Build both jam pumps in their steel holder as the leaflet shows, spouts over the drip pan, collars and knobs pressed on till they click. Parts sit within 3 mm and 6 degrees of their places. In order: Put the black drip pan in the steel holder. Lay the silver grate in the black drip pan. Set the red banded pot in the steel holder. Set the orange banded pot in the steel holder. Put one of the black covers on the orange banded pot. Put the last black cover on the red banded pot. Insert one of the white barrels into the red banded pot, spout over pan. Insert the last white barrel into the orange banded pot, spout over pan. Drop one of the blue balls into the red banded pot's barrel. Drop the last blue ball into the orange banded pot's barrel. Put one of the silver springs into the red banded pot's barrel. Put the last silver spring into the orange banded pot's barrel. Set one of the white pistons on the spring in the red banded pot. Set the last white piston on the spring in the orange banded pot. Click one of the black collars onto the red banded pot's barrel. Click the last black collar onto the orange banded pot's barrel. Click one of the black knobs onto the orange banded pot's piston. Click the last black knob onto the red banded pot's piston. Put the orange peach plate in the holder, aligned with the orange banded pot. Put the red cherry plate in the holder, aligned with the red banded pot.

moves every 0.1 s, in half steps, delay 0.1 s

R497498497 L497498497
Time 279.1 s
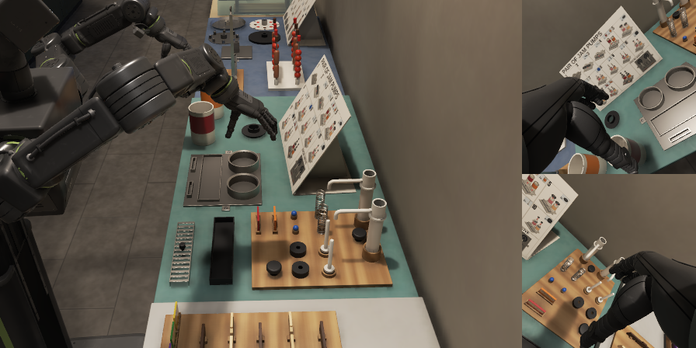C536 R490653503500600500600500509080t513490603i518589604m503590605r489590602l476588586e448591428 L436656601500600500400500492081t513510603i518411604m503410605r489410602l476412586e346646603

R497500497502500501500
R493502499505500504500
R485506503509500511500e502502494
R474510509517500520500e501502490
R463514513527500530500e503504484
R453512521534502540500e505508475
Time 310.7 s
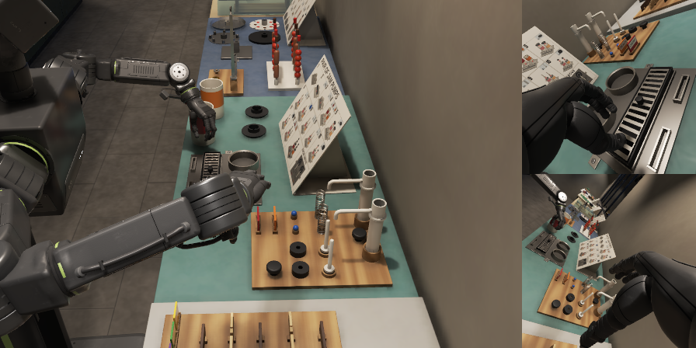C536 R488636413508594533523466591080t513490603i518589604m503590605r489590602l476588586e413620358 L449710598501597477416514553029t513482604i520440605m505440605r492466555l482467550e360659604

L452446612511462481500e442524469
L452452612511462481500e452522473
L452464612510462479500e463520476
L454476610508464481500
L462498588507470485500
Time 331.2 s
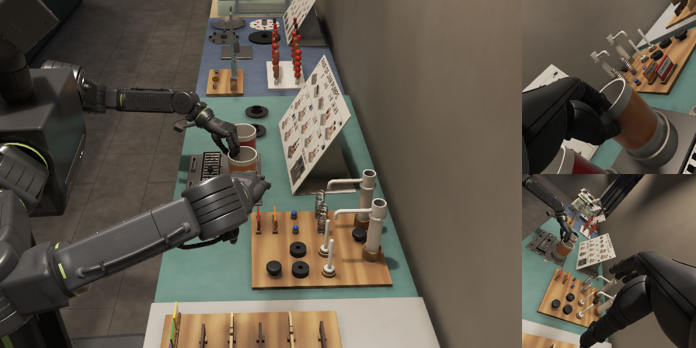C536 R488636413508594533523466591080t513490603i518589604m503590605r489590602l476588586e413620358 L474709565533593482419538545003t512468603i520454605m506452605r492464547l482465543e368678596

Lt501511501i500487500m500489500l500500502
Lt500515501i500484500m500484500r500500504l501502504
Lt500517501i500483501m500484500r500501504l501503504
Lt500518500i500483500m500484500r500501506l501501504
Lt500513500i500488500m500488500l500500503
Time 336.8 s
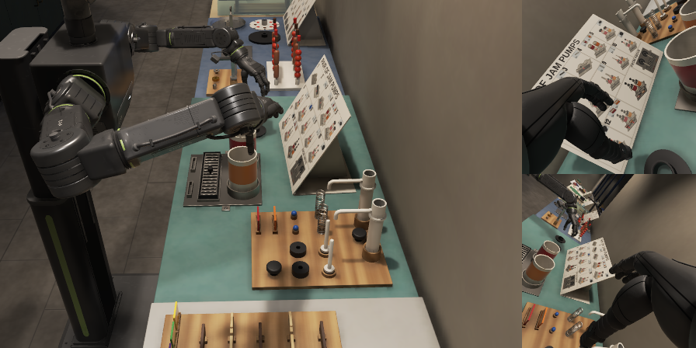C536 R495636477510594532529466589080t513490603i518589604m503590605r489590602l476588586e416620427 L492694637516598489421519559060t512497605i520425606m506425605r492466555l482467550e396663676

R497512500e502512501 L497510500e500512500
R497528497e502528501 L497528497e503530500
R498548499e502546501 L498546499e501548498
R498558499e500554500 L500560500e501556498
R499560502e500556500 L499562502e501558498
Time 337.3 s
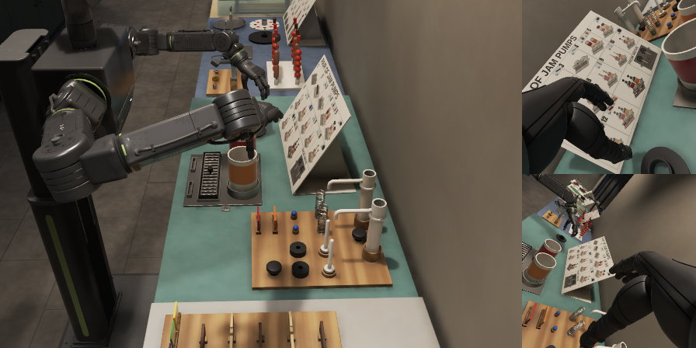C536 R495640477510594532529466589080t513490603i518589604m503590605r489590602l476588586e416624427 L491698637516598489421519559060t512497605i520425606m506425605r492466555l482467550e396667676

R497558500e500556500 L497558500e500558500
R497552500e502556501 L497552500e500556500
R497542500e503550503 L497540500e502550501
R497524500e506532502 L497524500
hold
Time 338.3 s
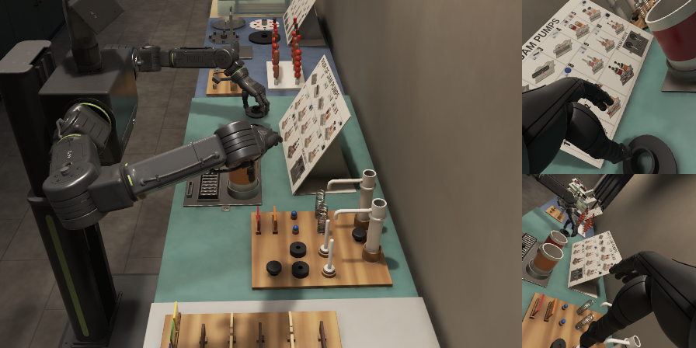C536 R495654477510594532529466589080t513490603i518589604m503590605r489590602l476588586e416638428 L491713638514598490421517559060t512497605i520425606m506425605r492466555l482467550e396681677

L492548538517510523500
L491552532516508519500
L492552522510504513500
L494536510505502507500
L496518505
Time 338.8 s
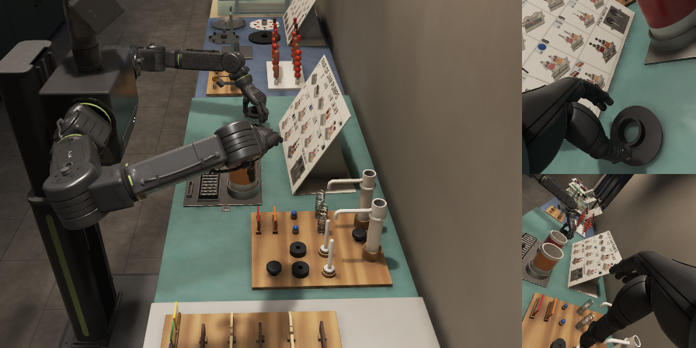C536 R495654477510594532529466589080t513490603i518589604m503590605r489590602l476588586e416638427 L490724645500600499423501564060t512497605i520425606m506425605r492466555l482467550e400681676

hold
hold
hold
L498512499501500498500t500496500i500504500m500505500
L498526496
L498536496t500496500i500504500m500505500
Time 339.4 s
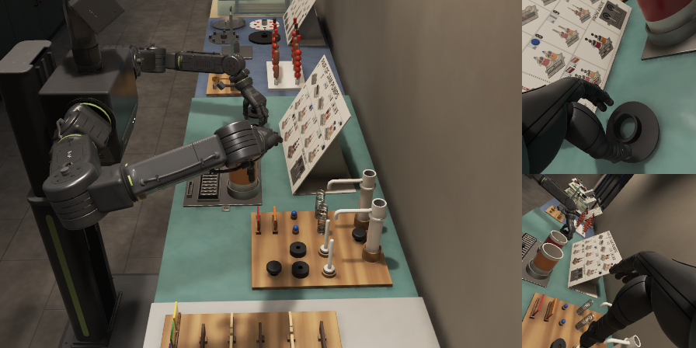C536 R495654477510594532529466589080t513490603i518589604m503590605r489590602l476588586e416638427 L490727645500600500424500565054t512494605i520428606m506428605r492466555l482467550e400683676

L498536499t500496500i500504500m500505500
L497526500t500496500i500504500m500505500
L497514500t500496500i500504500m500505500
Lt500496500i500505500m500505500
Lt500496500i500505500m500505500
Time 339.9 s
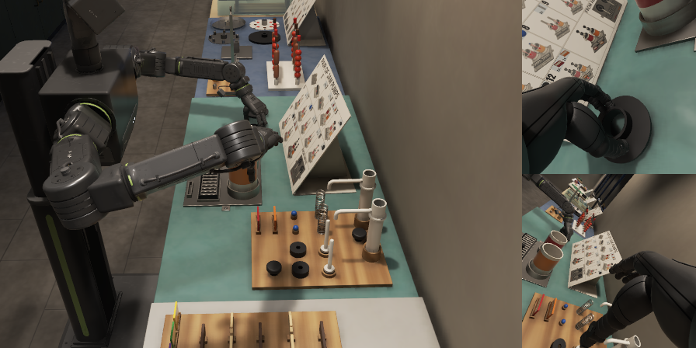C536 R495654477510594532529466589080t513490603i518589604m503590605r489590602l476588586e416638427 L490732644500600500424500565041t512489605i520434606m506436605r492466555l482467550e400685675

Lt500496500i500506500m500505500
Lt500501500i500506500m499500500
Lt500495499i500502499m500502499
Lt501486498i499505499m500506498r500500498l500500499
Lt502479496i499508498m500509497l501500498
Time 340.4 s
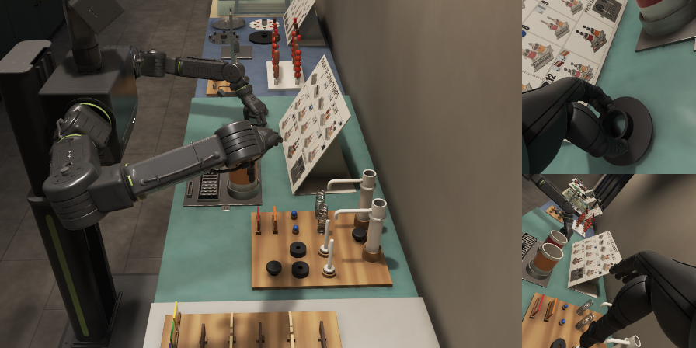C536 R495654477510594532529466589080t513490603i518589604m503590605r489590602l476588586e416638427 L490732644501600500424500565037t512487604i520437605m505438605r492466555l482467549e400685675

L497496500t502485498i499507499m500507498r500500497
L497480500t501484497i499509498m500508498l501500498
L498464499r500500498l500500498
L498452499t501483497r500500498l500500498
L498452499m499509498r500500498l500500498
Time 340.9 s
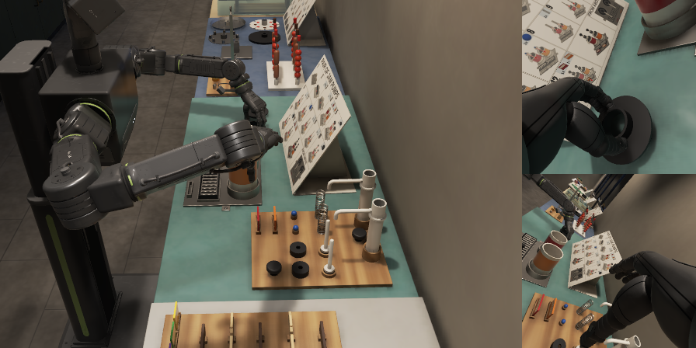C536 R495654477510594532529466589080t513490603i518589604m503590605r489590602l476588586e416638427 L490727644501600500424500565036t512486604i520438605m506439605r492466551l482467546e400683676

L499466502t502482497r500500498
Li499509498r500500498l500499498
L497494500t502481496r500500498
Li499510498m500509497r500499498
Lt502480496l500499499
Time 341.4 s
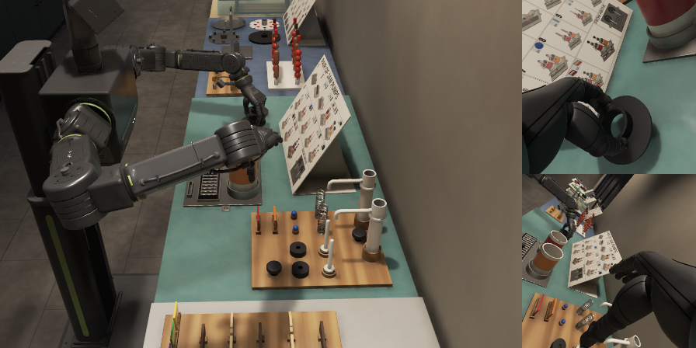C536 R495654477510594532529466589080t513490603i518589604m503590605r489590602l476588586e416638427 L490723644501600500424500565036t513487604i520438605m505439605r492466549l482466544e401681676

L498496499r499499499
L498478493t502479496r499499499
L497454485i499511498
L496424465t501478495m500510497r500499499
L494404448500502500500i498511498
L493390437
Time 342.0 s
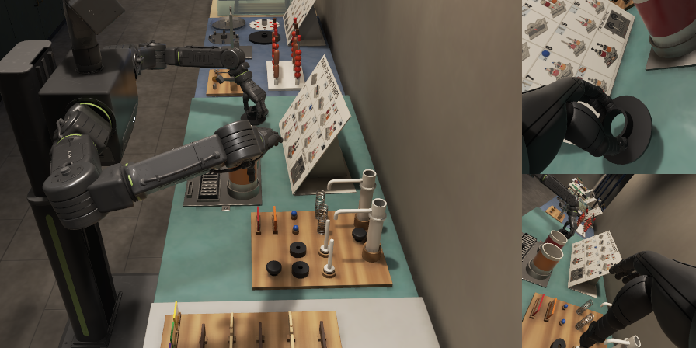C536 R495654478510594532529466589080t513490603i518589604m503590605r489590602l476588586e416638427 L489717642501600500424500565035t513486605i521438605m505439605r491465547l482465543e401678677

L492386433501504498500e539466504
L493384431e543456505
L491386430e552456500
L492392423e562468492
L490404410497502500500e575472483
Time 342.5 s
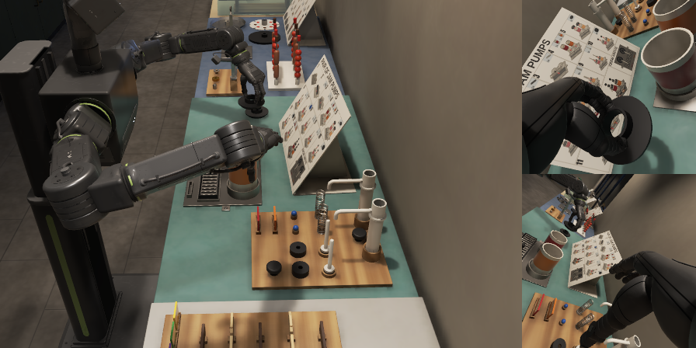C536 R495654477510594532529466589080t513490603i518589604m503590605r489590602l476588586e416638427 L488693628501600502425500566035t512486604i520438605m505439605r492464547l482465543e410671678

L490428394500504500500e583478476
L489454380e584480472
L488476372498504499500e586478463
L486492368e585474459
L486506368e584470453
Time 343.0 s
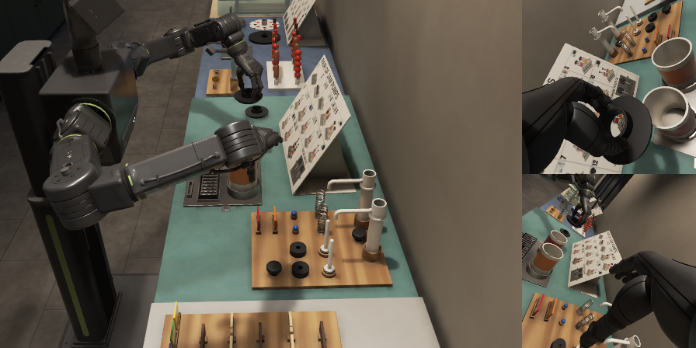C536 R495654477510594532529466589080t513490603i518589604m503590605r489590602l476588586e416638427 L486678602501600502426499567035t512486604i520438605m505439605r492464547l482465543e430665671

L486518368498504499500e585466446
L487532371e582464441
L487546376498504499500e576464439
L488556382e571468435
L487560392e565478432
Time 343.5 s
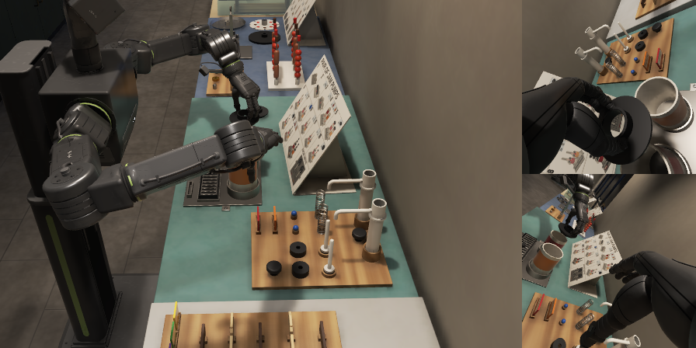C536 R495654477510594532529466589080t513490603i518589604m503590605r489590602l476588586e416638427 L484685574501600503427499568035t512486604i520438605m505439605r492464547l482465543e448657658

L489556417498502499500e549486445
L491552445e532502459
L495534472497502500500e515510479
Le505510494
hold
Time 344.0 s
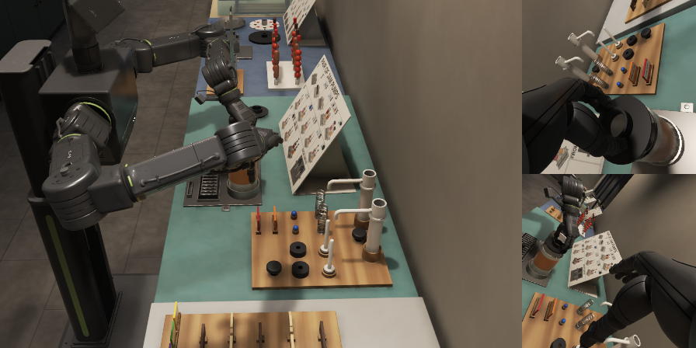C536 R495654477510594532529466589080t513490603i518589604m503590605r489590602l476588586e416638427 L483695560501600503428499569035t512486604i520438605m505439605r492464547l482465543e455656650

hold
hold
L500506503
L502514504
L500520506
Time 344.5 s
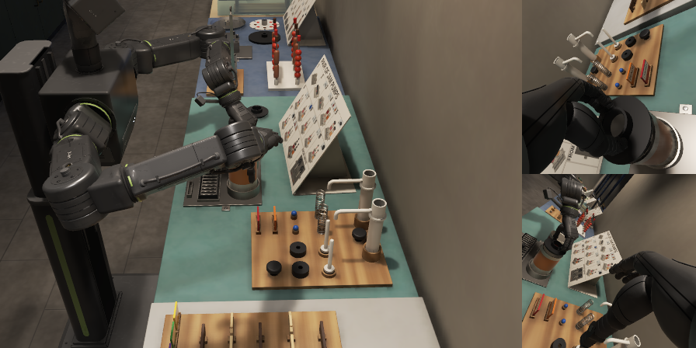C536 R495654477510594532529466589080t513490603i518589604m503590605r489590602l476588586e416638427 L483696560501600502428500569035t512486604i520438605m505439605r492464547l482465543e455657650

L499520504
L499518502
L500514500
hold
L497504500
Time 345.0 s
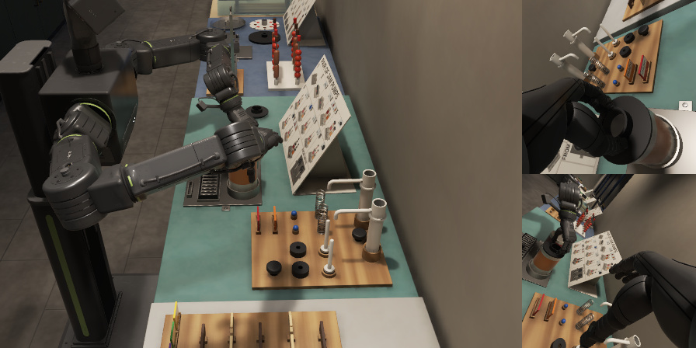C536 R495654477510594532529466589080t513490603i518589604m503590605r489590602l476588586e416638427 L484700560501600502428500569035t512486604i520438605m505439605r492464547l482465543e455659650

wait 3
Lt501489498i500506499m500505498
L497502503t501500500i500500501m500501500
Lt500501500i500499500m500499500
Lt500501500i500498500m500498500
Lt500501500i500497500m500498500
L499502502t500502500i500497500m500498500
Lt500508500i500490500m500491500r500500502l500501501
Lt500512500i500486500m500489500r500501503l500502505
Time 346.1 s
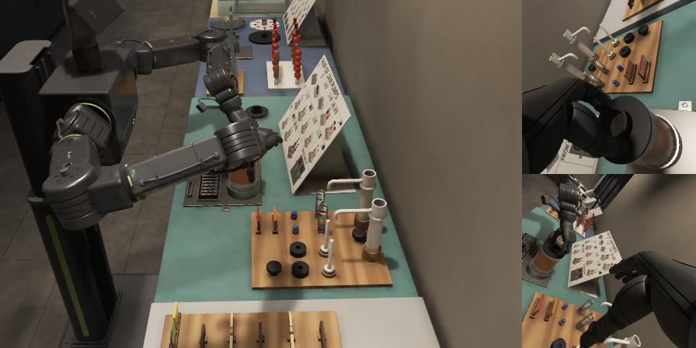C536 R495654477510594532529466589080t513490603i518589604m503590605r489590602l476588586e416638427 L483700560502600502428500569044t512490605i520434605m505434605r492464547l482465543e455659650

Lt500512499i500486499m500489500r500502506l500501504
Lt500505500i499490499m500492500r500501503
Lt500498500i500498500l500500501
Li500504500m500496500r500500502l500500501
L499488504
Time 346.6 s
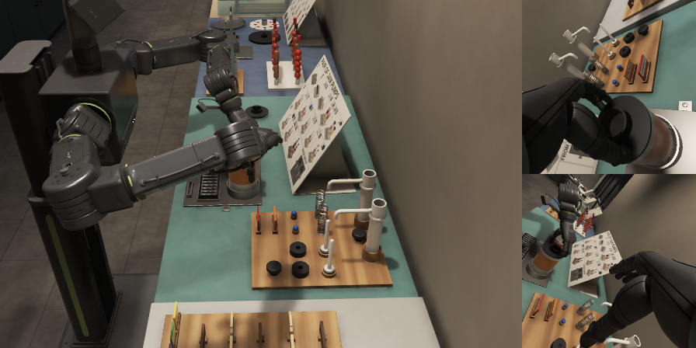C536 R495654477510594532529466589080t513490603i518589604m503590605r489590602l476588586e416638427 L483701560502600502428500569064t512499604i520420605m505424605r492466552l481467547e455659650

L499466510499500502500t501493500i500504500m500503500r500500503l501501502
L507450535495500503500t501485500i500506501m500509500r500500499l501500500
L514448573491500508500t500501500i500501500m500502500r500500502l501500501
L523456609487500512500t500505500i500499500l500500501
L527460628486500514500
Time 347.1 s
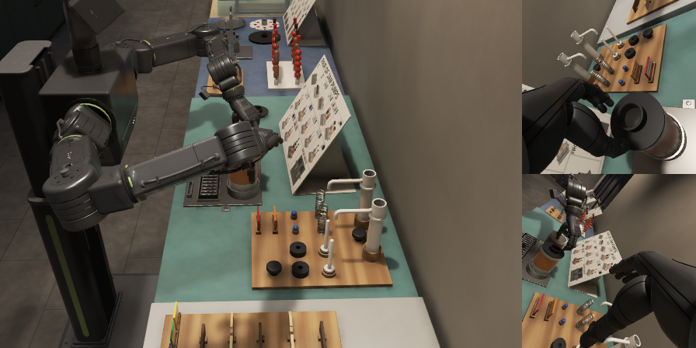C536 R495654477510594533529466589080t513490603i518589604m503590605r489590602l476588586e416638427 L486692570497600497428500569055t513494605i520426605m505426605r492466555l482467549e447656659

L528464634484502515500
L528464634484502515500
L529464632484502515500e426490550
L529466632484500515500
L526472633486500514500
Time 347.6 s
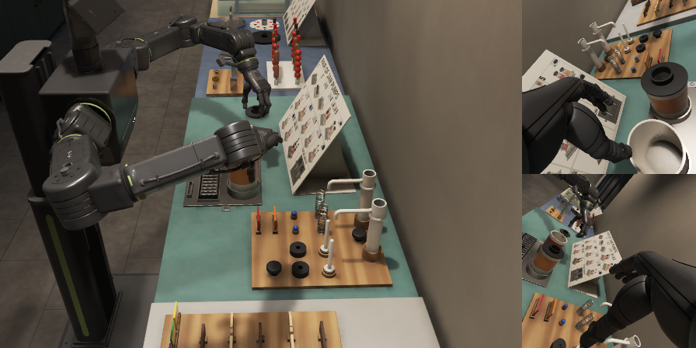C536 R495654477510594532529466589080t513490603i518589604m503590605r489590602l476588586e416638427 L491685595487598486429500570059t513496605i520425605m505425605r492466556l482467550e432655671

L521486636488496511500
L514506635495494506500
L505532630503490500500
L497550624508486496500
L492564617514484493500
